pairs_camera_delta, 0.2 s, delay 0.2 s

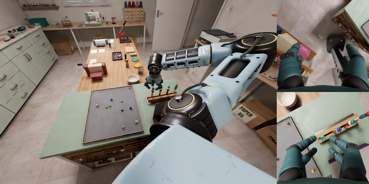R 99 -42 660, 9 41 91, 97 18 -17, 32, tips 19 -24 131, 19 24 131, -19 24 131, -19 -24 131. L -471 279 93, 0 70 72, 58 -58 57, 112, tips 19 66 131, 19 -66 131, -19 -66 131, -19 66 131. Base. Head -54 46. Camera 620, 0 -70 -72

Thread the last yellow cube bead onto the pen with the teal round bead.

R: position x=-61 y=+79 z=-21 rotation rx=-1.9 ry=+23.3 rz=+26.3 grip=-1 thumb thumb_x=+0 thumb_y=+0 thumb_z=+0 index index_x=+0 index_y=-1 index_z=+0 middle middle_x=+0 middle_y=+1 middle_z=+0 ring ring_x=+0 ring_y=+0 ring_z=+0 | L: position x=+0 y=+0 z=+0 rotation rx=+0.1 ry=+0.0 rz=+0.0 | base forward=+0 left=+0 turn_left=+0.0
